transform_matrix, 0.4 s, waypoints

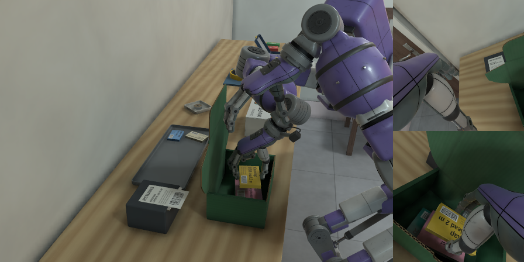R 464 79 85, 0 1 -100, 98 -18 -1, 53, tips 15 13 125, 24 81 125, 7 81 125, -10 43 56. L 502 279 352, 0 0 -100, -100 0 0, 96, tips 15 12 123, 21 -106 124, 4 -106 125, -13 -107 122. Base. Camera 689 1015 720, -7 -88 -46, -100 9 -1
right matrix: 0.176 0.984 -0.004 0.464 0.984 -0.176 0.009 0.079 0.009 -0.005 -1.000 0.085; gripper: 0.053; thumb: 0.015 0.013 0.125; index: 0.024 0.081 0.125; middle: 0.007 0.081 0.125; ring: -0.010 0.043 0.056
left matrix: 0.001 -1.000 -0.001 0.502 -1.000 -0.001 -0.001 0.279 0.001 0.001 -1.000 0.352; gripper: 0.096; thumb: 0.015 0.012 0.123; index: 0.021 -0.106 0.124; middle: 0.004 -0.106 0.125; ring: -0.013 -0.107 0.122
base: 0.000 0.000 0.000

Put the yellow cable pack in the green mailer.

right matrix: 0.176 0.984 -0.004 0.465 0.984 -0.176 0.011 0.078 0.010 -0.006 -1.000 0.048; gripper: 0.052; thumb: 0.015 0.012 0.125; index: 0.024 0.082 0.125; middle: 0.007 0.082 0.125; ring: -0.010 0.042 0.056
left matrix: 0.000 -1.000 -0.001 0.502 -1.000 0.000 0.000 0.279 0.000 0.001 -1.000 0.352
base: -0.001 0.000 0.000
